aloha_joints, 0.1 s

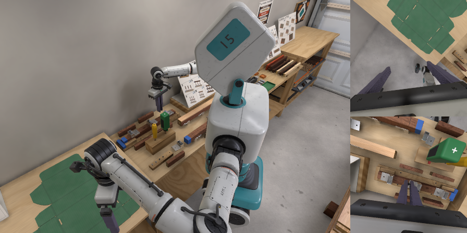R joints 81 48 -81 87 -95 93 59, 511 -285 164, -2 1 -100, 34 94 0, 8. L joints 4 110 14 105 114 -101 38, 346 455 358, 0 0 -100, 33 -94 0, 128. Torso joints 356. Base. Camera 63 718 1020, 25 -72 -64, -95 -32 -1
[0.067, 1.912, 0.241, 1.829, 1.983, -1.766, 0.669, 1.00, 1.421, 0.840, -1.408, 1.525, -1.653, 1.628, 1.022, 0.06, 0.356, 0.000, 0.000, 0.000]

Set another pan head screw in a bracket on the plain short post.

[0.067, 1.912, 0.241, 1.828, 1.983, -1.766, 0.668, 1.00, 1.400, 0.728, -1.418, 1.338, -1.695, 1.582, 1.065, 0.00, 0.356, 0.000, 0.000, 0.000]
